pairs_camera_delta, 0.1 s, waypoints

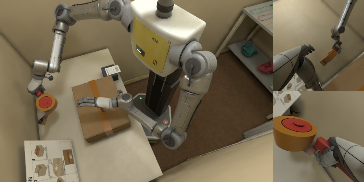R -635 27 1048, -3 49 87, -68 63 -38, 0, tips 23 67 114, 22 44 80, 6 38 76, -10 32 72. L -285 98 960, -77 41 49, 62 30 72, 104, tips 6 39 115, 25 -142 112, 6 -143 112, -12 -143 108. Base. Camera 1886, 2 -49 -87

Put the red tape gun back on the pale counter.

R: position x=-10 y=+24 z=+12 rotation rx=-1.1 ry=+0.1 rz=+0.5 thumb thumb_x=+5 thumb_y=+22 thumb_z=-19 index index_x=+0 index_y=+2 index_z=-21 middle middle_x=+0 middle_y=+8 middle_z=-21 ring ring_x=-2 ring_y=+12 ring_z=-20 | L: position x=+1 y=+0 z=+0 rotation rx=+0.1 ry=+0.0 rz=+0.1 grip=-1 thumb thumb_x=+0 thumb_y=+1 thumb_z=+0 index index_x=+0 index_y=-1 index_z=-1 ring ring_x=+0 ring_y=+0 ring_z=+1 | base forward=+1 left=+0 turn_left=+0.0
